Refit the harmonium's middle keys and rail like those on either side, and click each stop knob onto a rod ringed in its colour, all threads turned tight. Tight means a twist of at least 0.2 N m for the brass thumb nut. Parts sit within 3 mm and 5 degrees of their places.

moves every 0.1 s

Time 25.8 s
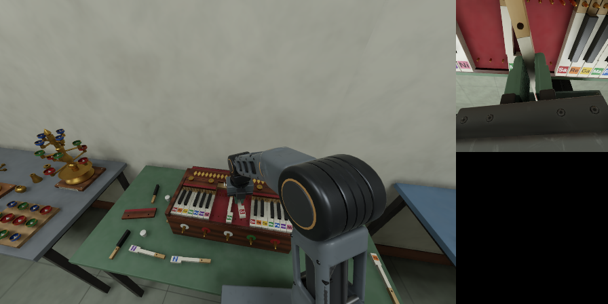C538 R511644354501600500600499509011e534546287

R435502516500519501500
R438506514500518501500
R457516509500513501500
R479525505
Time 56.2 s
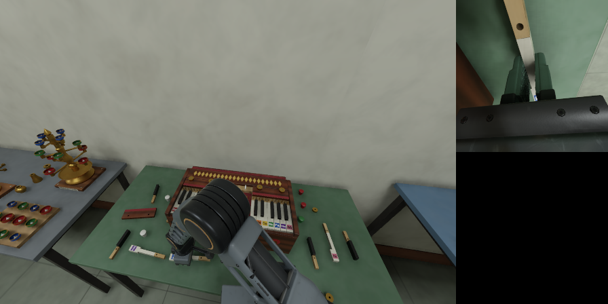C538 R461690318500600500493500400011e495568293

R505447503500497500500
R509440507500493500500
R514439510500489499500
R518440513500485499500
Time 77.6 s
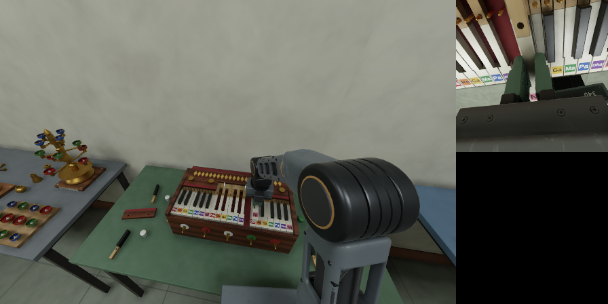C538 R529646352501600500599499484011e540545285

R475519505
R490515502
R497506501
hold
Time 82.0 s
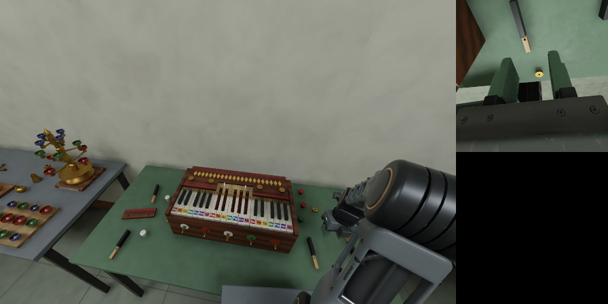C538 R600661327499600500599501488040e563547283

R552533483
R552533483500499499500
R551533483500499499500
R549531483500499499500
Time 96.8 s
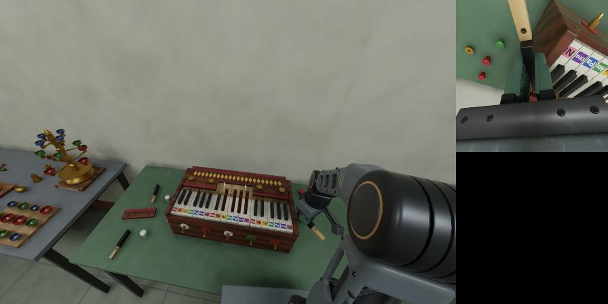C538 R571647337501600500415501447011e550542275

R451497516500455501500
R452498515500455501500
R452498516500455500500
R452498516500455500500
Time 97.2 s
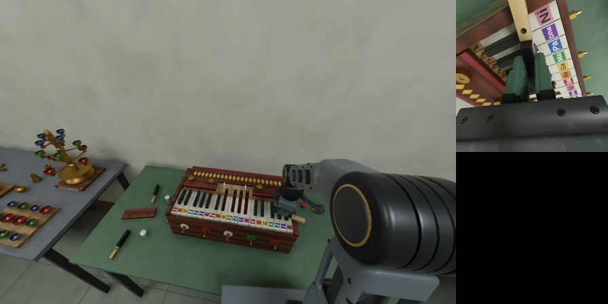C538 R551645343500600500465500406011e545542276

R452498516500455500500
R452498516499456501500
R452498516499456501500
R451498516500455500500
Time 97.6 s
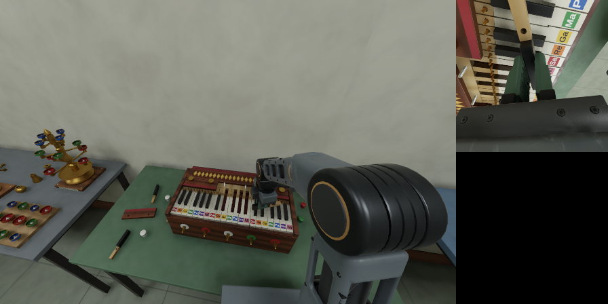C538 R531644349500600499528499404011e541544281

R451499516500455500500
R452500516500456500500
R453500516500456501500
R453500515500456501500
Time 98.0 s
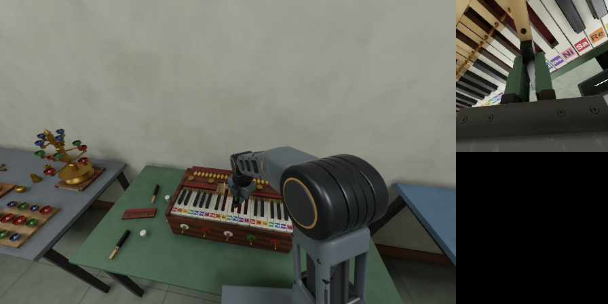C538 R511644356500600500580500440011e534547288

R455503514500458500500
R467511511500469500500
R481518506500483500500
R493515503500493501500
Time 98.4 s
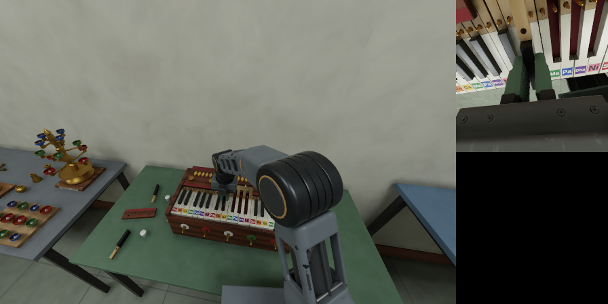C538 R497647360500600500598500480011e527552295

hold
hold
hold
hold
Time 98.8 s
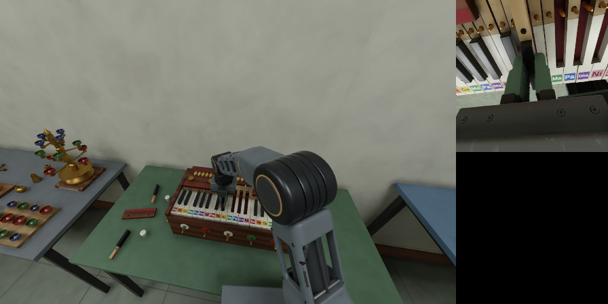C538 R496649360500600500599500483011e526552296

R500502499
R500504499
R500505500
R500505500
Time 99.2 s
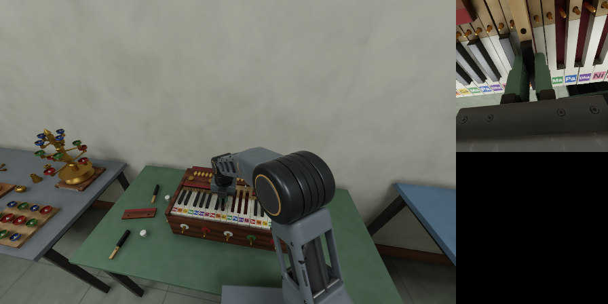C538 R496651360500600500599500483011e526552296

R500505500
R500506500
R500506500
R500506500
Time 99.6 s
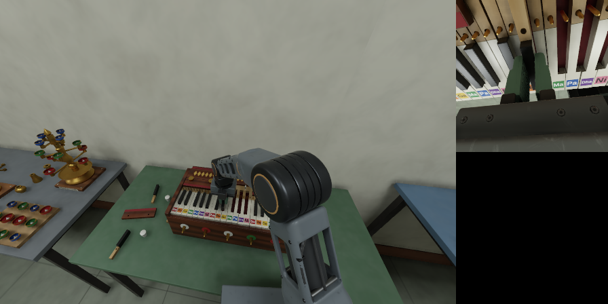C538 R496653360500600500599500483011e526553297

R500505500
R500505500
R500506500
R500506500
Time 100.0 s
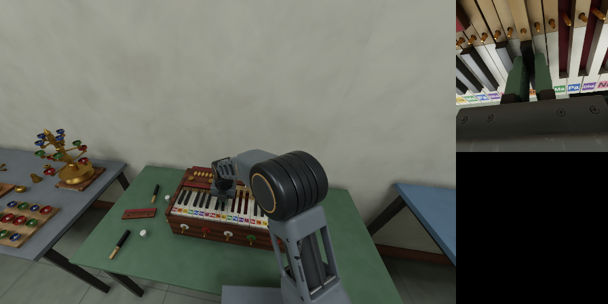C538 R496655360500600500599500483011e525554299

R500506500
R500505500
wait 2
R500501500500500500510
R500500501500500500506
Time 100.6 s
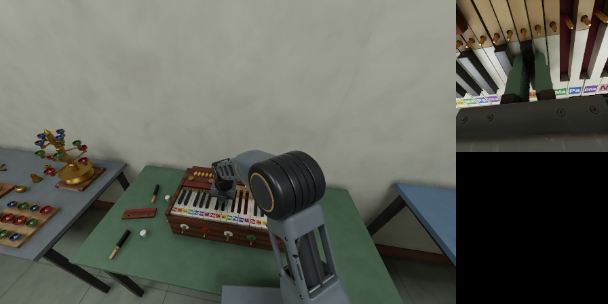C538 R496657360500600499599500483011e525555299

hold
hold
hold
hold
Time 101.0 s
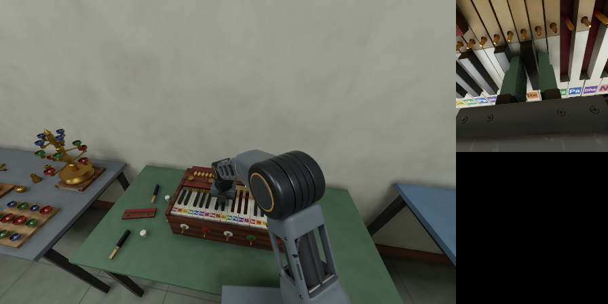C538 R496657360500600499599500483017e525555300

hold
hold
R500491500
R500484500
R500481500
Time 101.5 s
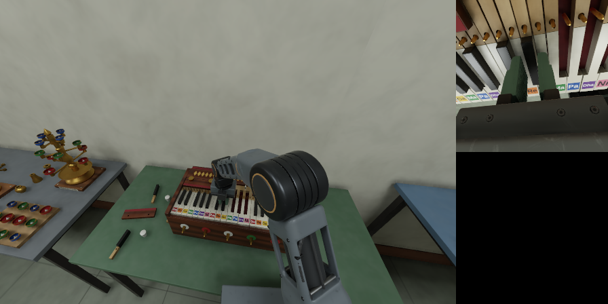C538 R496654360500600499599500483017e525554298

R500483500
R500489500
hold
hold
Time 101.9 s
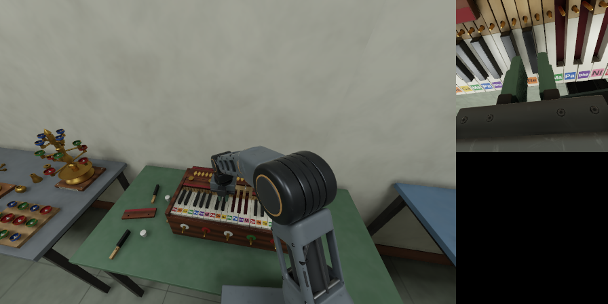C538 R496649360500600499599500483017e526552296

hold
B499500502
B495500510
B490500521
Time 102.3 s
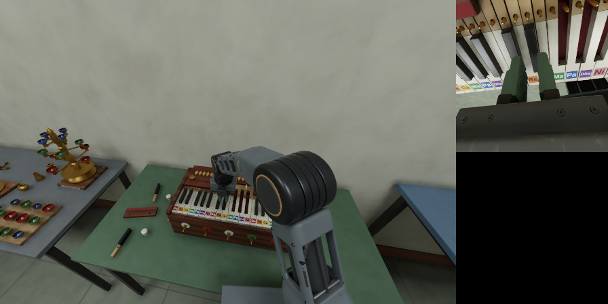C538 R496649360500600499599500483017e527552296

B484499534
R499500499 B479499544
B474499552
B469498559
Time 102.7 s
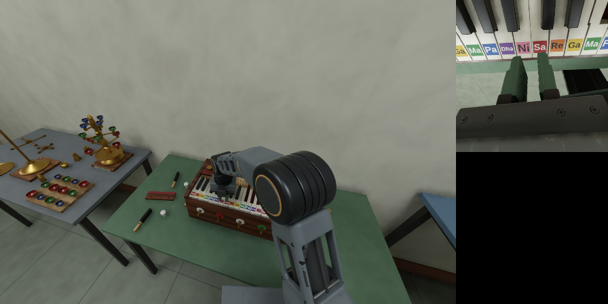C538 R496649360500600499599500483017e527552298

B465498568
R499499499 B463498573
B462497576
B460497581
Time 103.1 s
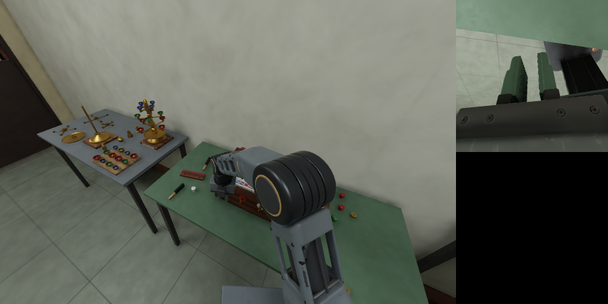C538 R495649360500600499599500483017e528552298

B459497581
B459497579
B460497579
B462497575
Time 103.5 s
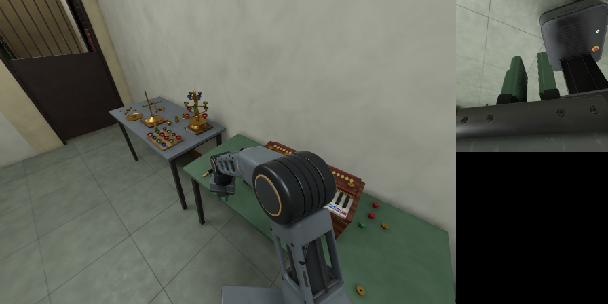C538 R496649360500600499599500483017e528552299

B465497570
B468498563
B472498554
B476498545
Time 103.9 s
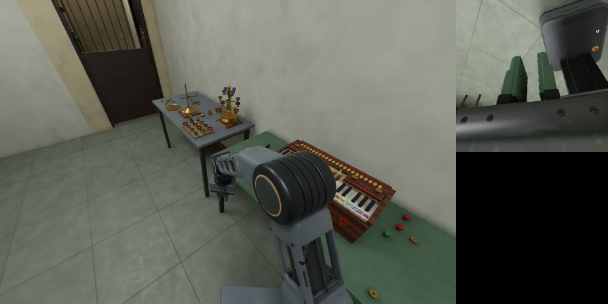C538 R495649360500600499599500483017e527552298

R501500500 B481499537
B487499526
R502500501 B493499514
B499499506
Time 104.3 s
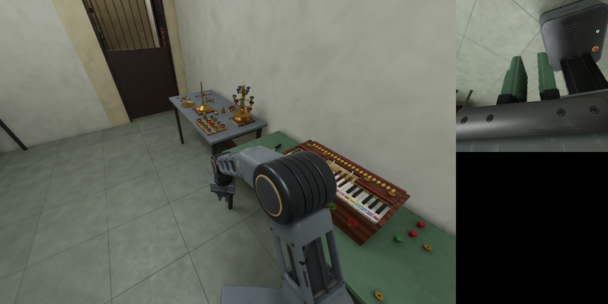C538 R496649360500600499599500483017e526552296

B506499502
B516499501
B526499503
B535500505
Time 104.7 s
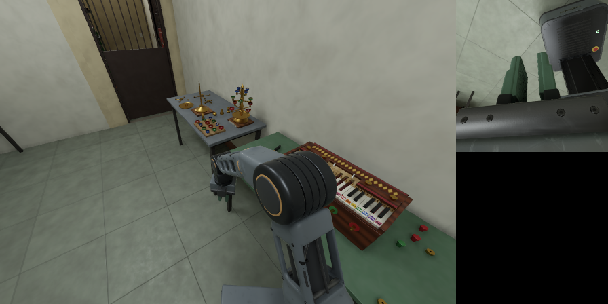C538 R496649360500600499599500483017e526552294

B543500507
B551500506
B557500504
B563500505
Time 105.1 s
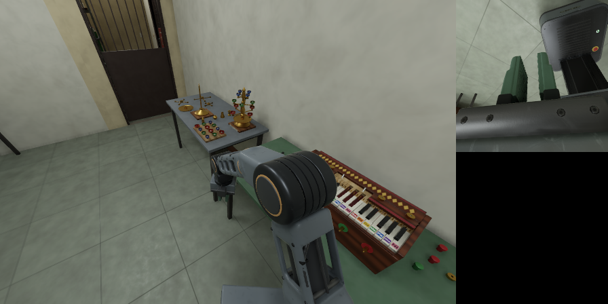C538 R496649360500600499599500483017e526552293

B567500505
B569501504
B571501504
B571501503
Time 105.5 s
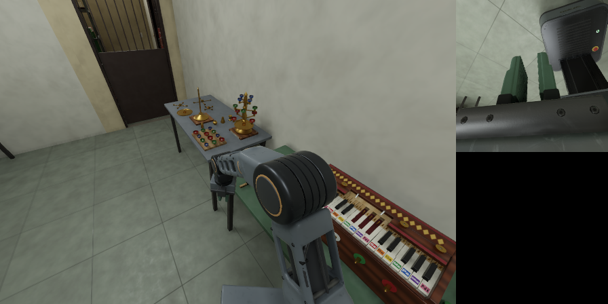C538 R496649360500600499599500483017e526552292

R500500500 B572501502
B569501502
B565501501
B558501501
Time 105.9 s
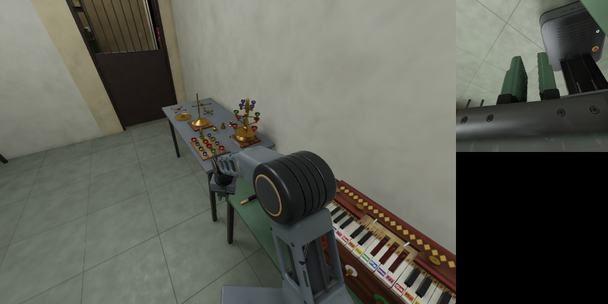C538 R496649360500600499599500483017e526552293

B553501500
B546500499
B539500499
B529500499
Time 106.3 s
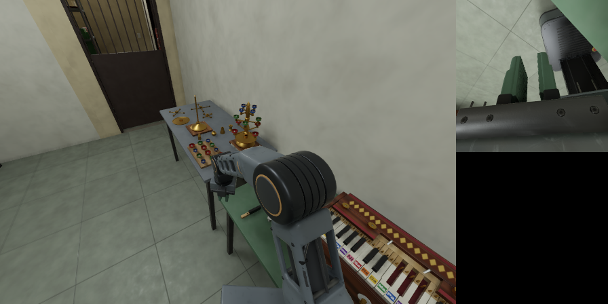C538 R496649360500600499599500483017e526552296

B519500501
B510500500
hold
hold
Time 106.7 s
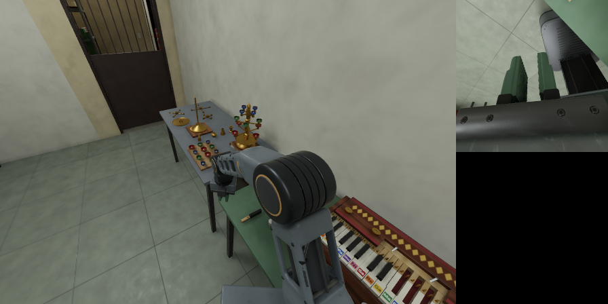C538 R496649360500600499599500483017e526552296

hold
hold
R508505503500489500523
R517511505500478500500
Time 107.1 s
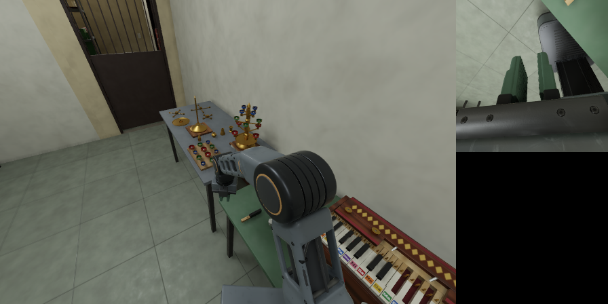C538 R498650361500600499600500493017e527552297

R525517508500468500500
R530520510500461500500
R532522511500457500500
R533522511500457500500
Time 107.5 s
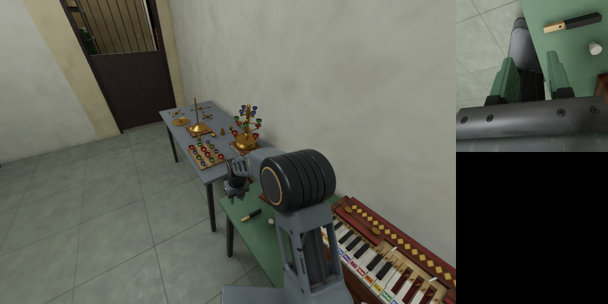C538 R510659365499600499588501548040e530555302

R532521511501457499500
R532521510501457499500
R532522511500456499500
R532522511500456500500
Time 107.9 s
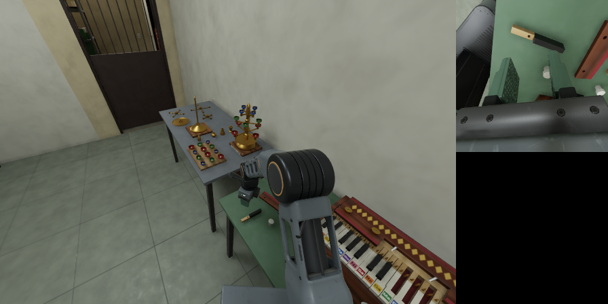C538 R524668370500600499543501590040e534559308

R532522511500457500500
R533522511500456500500
R533522511500456499500
R531520510501459499500
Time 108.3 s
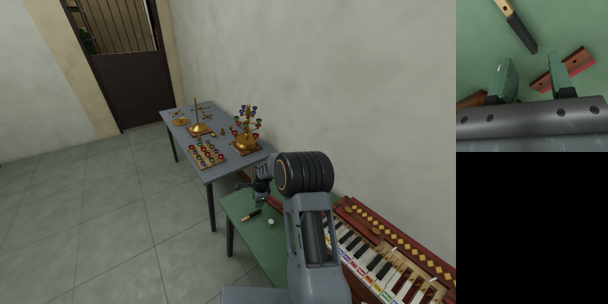C538 R538678374500600499482501598040e540565315

R526517508501465500500
R519512507500474500500
R510507504500485499500
hold
